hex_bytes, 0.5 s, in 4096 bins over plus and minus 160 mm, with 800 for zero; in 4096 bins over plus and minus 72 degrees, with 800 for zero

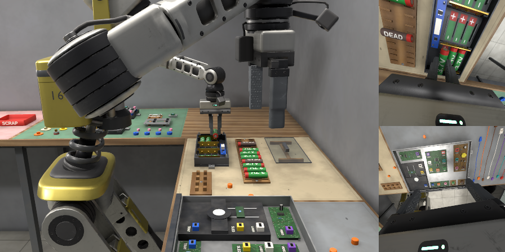R 114 133 548, 0 100 0, 7 0 -100, 110. L 85 391 1289, 0 100 0, -100 0 5, 17. Base. Camera 449, -1 27 96, 100 3 0

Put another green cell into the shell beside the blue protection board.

800800800800800800000809806889800800807FFF800800800
